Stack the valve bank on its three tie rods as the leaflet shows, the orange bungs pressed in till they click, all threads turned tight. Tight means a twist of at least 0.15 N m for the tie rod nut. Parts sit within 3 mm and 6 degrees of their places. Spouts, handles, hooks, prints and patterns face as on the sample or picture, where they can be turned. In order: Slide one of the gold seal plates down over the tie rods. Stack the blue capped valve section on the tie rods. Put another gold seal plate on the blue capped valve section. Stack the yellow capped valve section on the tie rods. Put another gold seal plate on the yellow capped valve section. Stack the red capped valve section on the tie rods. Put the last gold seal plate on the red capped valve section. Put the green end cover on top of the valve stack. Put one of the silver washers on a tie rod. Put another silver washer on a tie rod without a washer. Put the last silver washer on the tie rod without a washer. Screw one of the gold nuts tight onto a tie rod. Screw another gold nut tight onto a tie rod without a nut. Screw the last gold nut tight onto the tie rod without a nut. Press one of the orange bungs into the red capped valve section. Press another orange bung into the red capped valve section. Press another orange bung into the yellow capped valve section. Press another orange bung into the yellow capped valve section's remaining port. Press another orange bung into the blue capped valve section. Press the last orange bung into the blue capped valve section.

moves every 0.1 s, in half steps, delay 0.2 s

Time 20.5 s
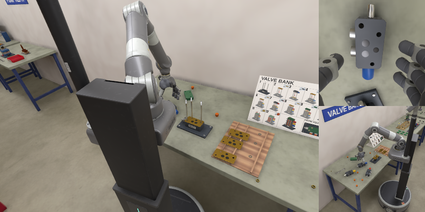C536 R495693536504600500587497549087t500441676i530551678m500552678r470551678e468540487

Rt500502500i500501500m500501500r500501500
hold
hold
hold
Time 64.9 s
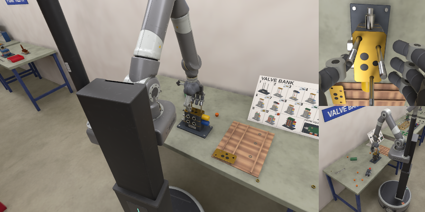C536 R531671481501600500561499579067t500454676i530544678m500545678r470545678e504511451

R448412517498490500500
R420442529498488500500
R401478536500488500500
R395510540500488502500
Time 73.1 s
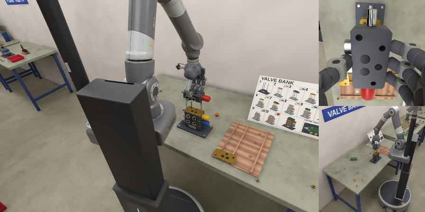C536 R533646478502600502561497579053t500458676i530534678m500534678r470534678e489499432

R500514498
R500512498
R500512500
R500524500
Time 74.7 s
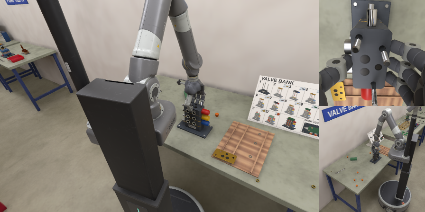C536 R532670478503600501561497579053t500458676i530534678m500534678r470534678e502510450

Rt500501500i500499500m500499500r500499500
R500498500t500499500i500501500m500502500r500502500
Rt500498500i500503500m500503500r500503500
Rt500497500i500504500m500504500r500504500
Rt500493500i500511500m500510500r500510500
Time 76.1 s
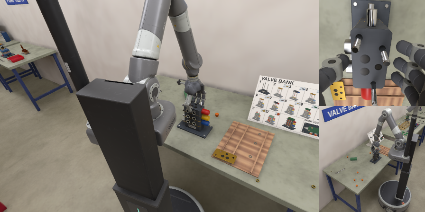C536 R532669478503600501561498579074t500450676i530547678m500547678r470547678e502510450

R510414478t500512498i500493499m500493499r500493499
R523420452t500498501i500500501m500500501r500500501
R535440421i500501500m500501500r500501500
R546472401498498502500m500502500r500502500
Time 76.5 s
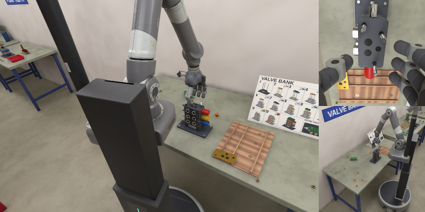C536 R534653475503600502561497580060t500459675i530542678m500542678r470542678e494502439

R550502393i500501500r500501500
R552526393
R548540397498498500500
R544552405498498500500
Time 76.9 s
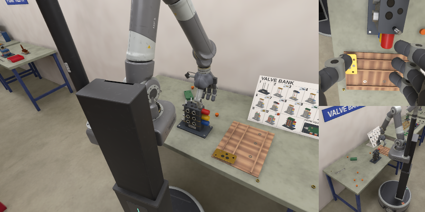C536 R544649453502600502560497580066t500455676i530544678m500544678r470544678e493498425

R541560415
R537566425498498500500
R533574431
R529584437
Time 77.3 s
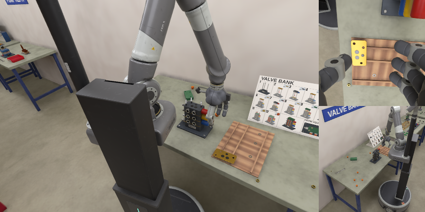C536 R554661433501600501559498581066t500454676i530544678m500544678r470544678e508502424

R525594442
R521602454500498500500
R515602468
R508584484
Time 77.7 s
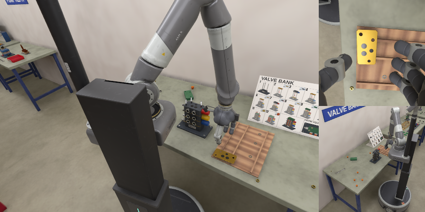C536 R560681419500600500558499581066t500454676i530544678m500544678r470544678e531514419

R502558494
R500530500
hold
hold
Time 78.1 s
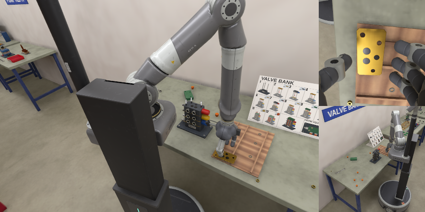C536 R561698416500600501558499582066t500454676i530544678m500544678r470544678e548530414

hold
R500522500t500504500i500496500m500496500r500496500
R500546500t500505500i500495500m500495500r500495500
R500544500t500505500i500495500m500495500r500495500
R502526500t500505500i500495500m500495500r500495500
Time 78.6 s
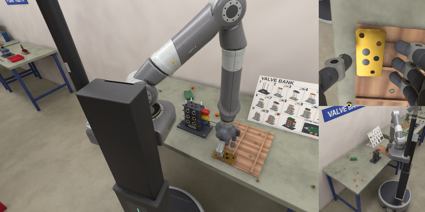C536 R561700416501600501558499582065t500455676i530543678m500543678r470543678e550533414

R500512500t500505500i500495500m500495500r500495500
Rt500505500i500495500m500495500r500495500
Rt500501500i500495500m500495500r500495500
Ri500495500m500495500r500495500
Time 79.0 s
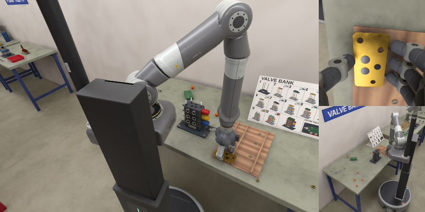C536 R562707416501600501558499582053t500460676i530537678m500537678r470537678e554539414

Ri500495500m500495500r500495500
Ri500495500m500495500r500495500
Ri500495500m500495500r500494500
Ri500495500m500495500r500494500
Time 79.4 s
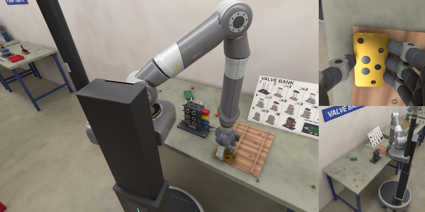C536 R562707416501600501558499582047t500461676i530532678m500531678r470532678e554539414

Ri500495500m500495500r500494500
Ri500495500m500495500r500494500
R498502498i500494500m500495500r500494500
Ri500494500m500495500r500493500
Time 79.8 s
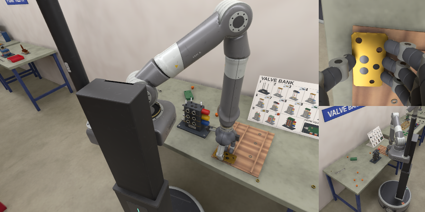C536 R562707416501600501557499582042t500461676i530527678m500527678r470527679e554539413

Ri500494500m500499500r500493500
Ri500494500r500493500
Ri500499500r500493499
Rr500492499
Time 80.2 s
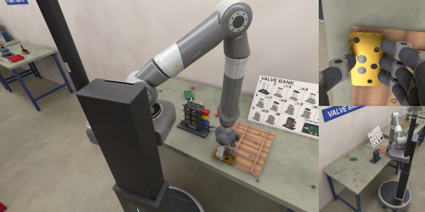C536 R562707416501600501557499582038t500461676i530522679m500522678r470522679e554539413

Rr500496499
Rt500505499i500496499m500497499r500496498
Rt500510498i500493498m500495499r500494498
Rt500514497i500492498m500493498r500492497
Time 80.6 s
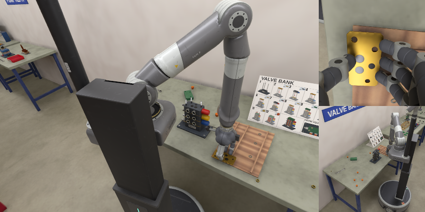C536 R562707416501600501557499582039t500461676i530520679m500523678r470518679e554539413

hold
R498502500
R498496500i500492497
R498486500
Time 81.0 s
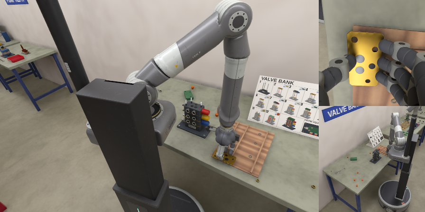C536 R562707416501600501558499582034t500462676i530519679m500519677r470518679e554539413

R500470502
R496454504
R490432518
R485412534
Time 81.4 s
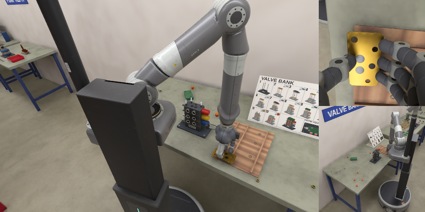C536 R562702416501600501558499582034t500462676i530519679m500519677r470518679e552536414

R479402548
R475404556498502500500
R473412558
R473418558
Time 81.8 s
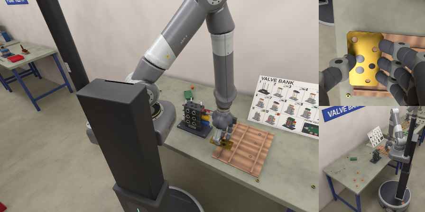C536 R558683424501600501558499582034t500462676i530519679m500519677r470518679e537520420

R475426558
R473432558500502502500
R471434565
R469436571500502500500
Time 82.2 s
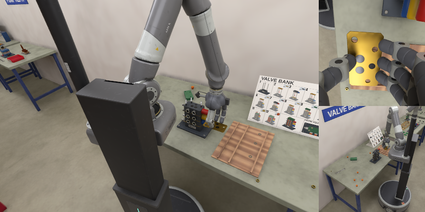C536 R552665438501600500559499581034t500462676i530519679m500519677r470518679e514506428

R465440581
R460446591500502500500
R456460599
R454474603
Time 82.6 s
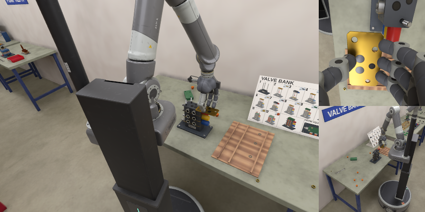C536 R544651454502600501560499580034t500462676i530519679m500519677r470518679e497500429

R456496599500502502500
R461514587
R477522554
R490518522
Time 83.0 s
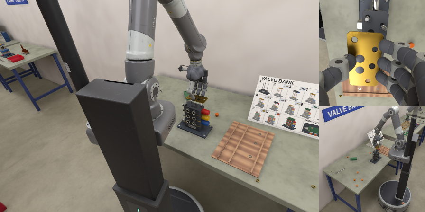C536 R534647476501600500561499579034t500462676i530519679m500519677r470518679e490499433

R498510504
hold
hold
hold
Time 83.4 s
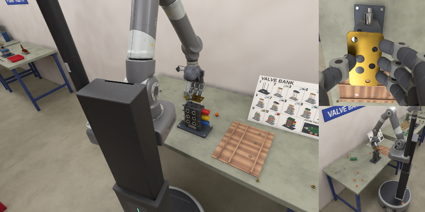C536 R532651481501600500561499579034t500462676i530519678m500519677r470518679e491502439

hold
hold
R502498498
hold
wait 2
